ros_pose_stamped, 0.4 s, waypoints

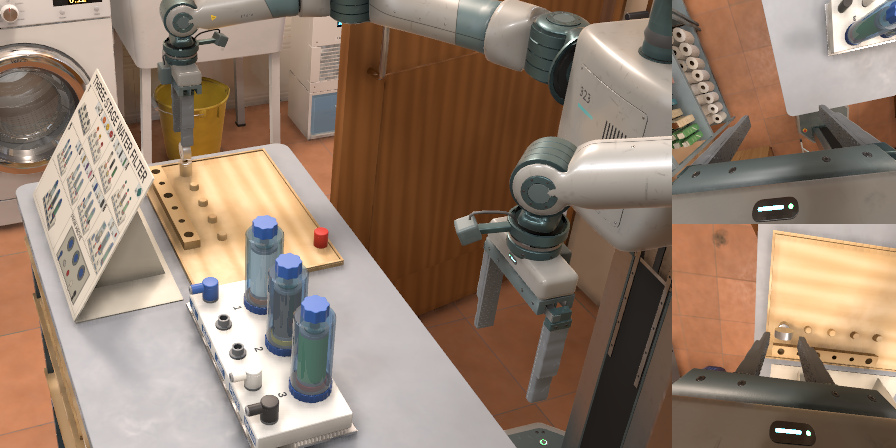R 670 -629 108, 1 0 -100, -4 100 0, 52. L 468 352 307, 0 0 -100, 0 -100 0, 128. Base. Camera 1021 1113 1110, -31 -76 -57, -94 34 6
right_pose: {position: {x: 0.6704, y: -0.6294, z: 0.1082}, orientation: {x: -0.022, y: 1.000, z: 0.000, w: 0.003}}
right_gripper: {position: 0.0518}
left_pose: {position: {x: 0.4675, y: 0.3520, z: 0.3069}, orientation: {x: 1.000, y: 0.000, z: -0.001, w: 0.000}}
left_gripper: {position: 0.1280}
base: {forward: 0.0000, left: 0.0000, turn_left: 0.000}

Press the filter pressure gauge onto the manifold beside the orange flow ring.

right_pose: {position: {x: 0.6685, y: -0.6298, z: 0.0643}, orientation: {x: -0.022, y: 1.000, z: 0.000, w: -0.002}}
left_pose: {position: {x: 0.4677, y: 0.3518, z: 0.3069}, orientation: {x: 1.000, y: 0.000, z: 0.000, w: 0.000}}
base: {forward: 0.0000, left: -0.0001, turn_left: 0.000}
